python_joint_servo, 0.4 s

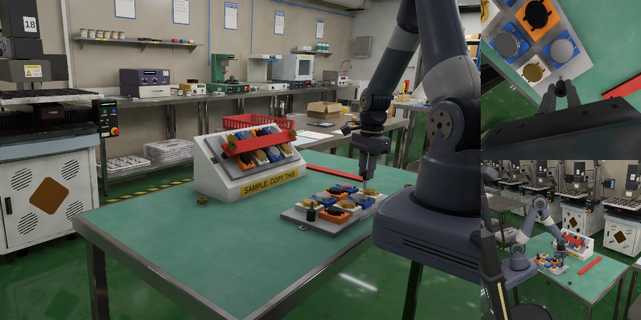R joints 33 35 114 0 31 -105, 337 -183 73, 0 0 -100, 95 -31 0, 21. Torso joints 527. Base. Camera -129 871 404, 66 -70 -27, -72 -69 3
arm.servo_j([0.584, 0.604, 1.990, -0.005, 0.546, -1.831])
arm.gripper.move(0.021)
torso.move(0.527)
base.move(0.000, 0.000, 0.000)

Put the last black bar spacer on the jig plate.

arm.servo_j([0.586, 0.688, 1.988, -0.005, 0.463, -1.833])
arm.gripper.move(0.012)
